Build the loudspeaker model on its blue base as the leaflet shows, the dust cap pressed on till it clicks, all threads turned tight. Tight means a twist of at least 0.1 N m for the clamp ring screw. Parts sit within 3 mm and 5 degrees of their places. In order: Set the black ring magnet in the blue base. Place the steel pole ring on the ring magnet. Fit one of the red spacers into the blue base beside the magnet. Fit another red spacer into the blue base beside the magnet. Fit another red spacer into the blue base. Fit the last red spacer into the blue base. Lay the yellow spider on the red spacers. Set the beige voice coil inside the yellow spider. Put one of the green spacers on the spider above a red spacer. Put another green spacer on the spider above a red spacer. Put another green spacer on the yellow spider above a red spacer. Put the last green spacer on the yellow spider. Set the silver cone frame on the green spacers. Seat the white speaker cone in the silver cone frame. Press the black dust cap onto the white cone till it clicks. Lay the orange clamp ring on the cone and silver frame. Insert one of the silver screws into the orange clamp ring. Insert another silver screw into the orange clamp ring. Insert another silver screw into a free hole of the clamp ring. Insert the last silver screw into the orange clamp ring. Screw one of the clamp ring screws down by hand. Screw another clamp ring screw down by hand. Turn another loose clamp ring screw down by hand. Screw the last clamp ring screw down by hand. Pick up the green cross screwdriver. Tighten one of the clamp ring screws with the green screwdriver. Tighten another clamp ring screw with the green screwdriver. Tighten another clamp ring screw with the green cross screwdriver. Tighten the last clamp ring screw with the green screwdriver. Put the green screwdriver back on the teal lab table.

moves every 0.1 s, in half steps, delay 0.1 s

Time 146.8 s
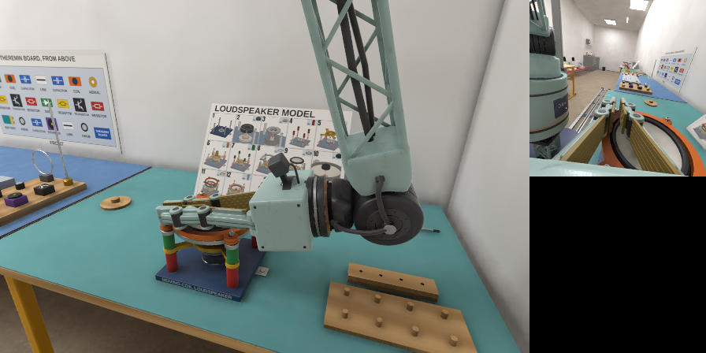C521 R465560358405519525525499597009e493439319

R500502500500500500511
hold
hold
hold
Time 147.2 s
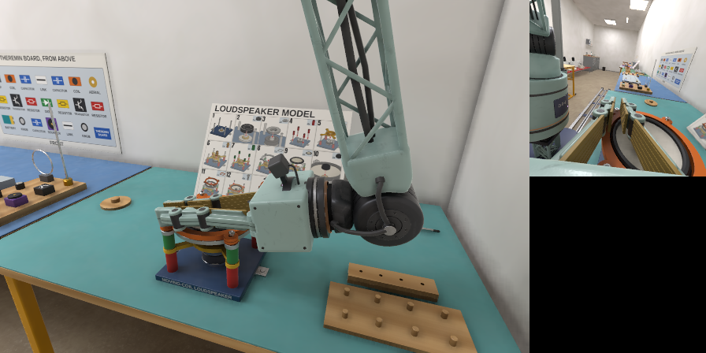C521 R465560358405519525525499597020e493440319

R500496500500500498500
R500484500499498496500
R498472500497496493497
R498468502494492482500
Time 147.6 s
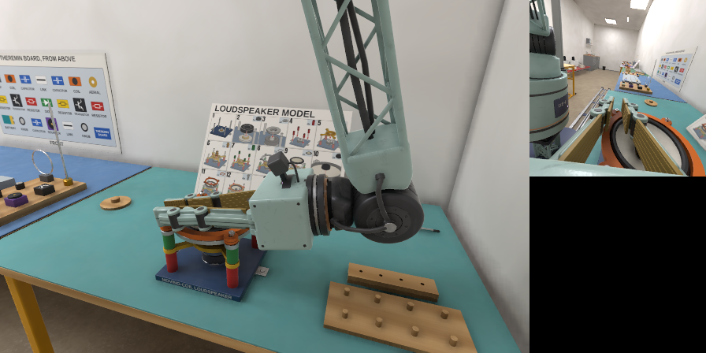C521 R465559357405520524525499597021e492438319

R496472501492486472500
R494484501490480459500
R494498501490476453500
R494500501490474449500
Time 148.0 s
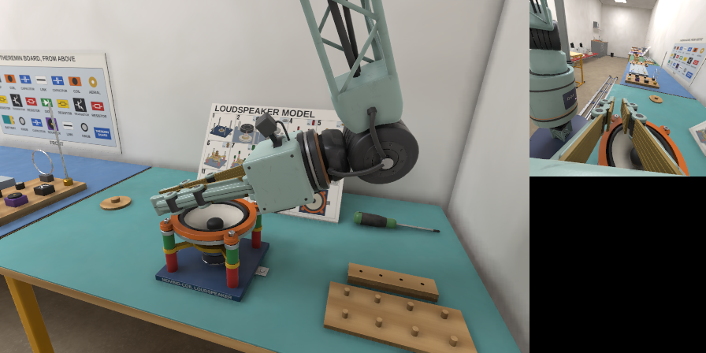C521 R464554358411543512514500599018e474418322

R495500503493474447500
R496500501497474448500
R498500502499474447500
R496500501501474445500
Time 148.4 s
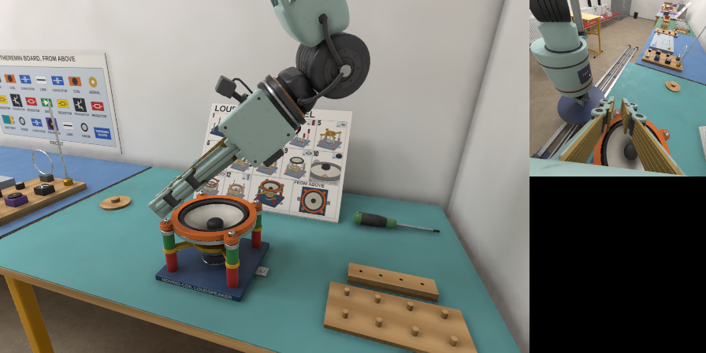C521 R463554358427569498498501600018e458405324

R496498501505474446500
R496498501509472447500
R498498502511472449500
R495498503513472450500
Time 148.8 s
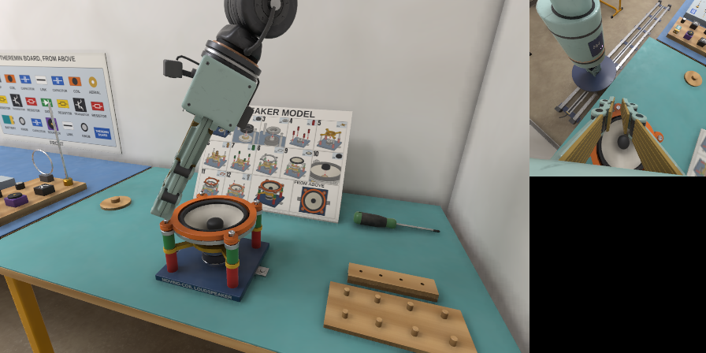C521 R462554358459591490479501598018e433388322

R495502503516474452500
R496510501517478461500
R498520500513482470500
R500522502508488481500
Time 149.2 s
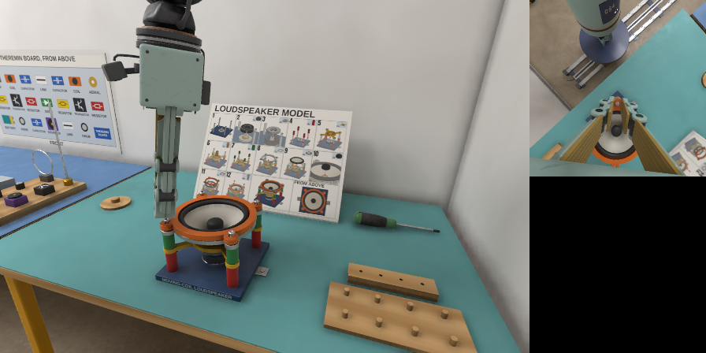C521 R461555358491600496461500592018e413378316

R498516502504496491500
R500510500
hold
hold
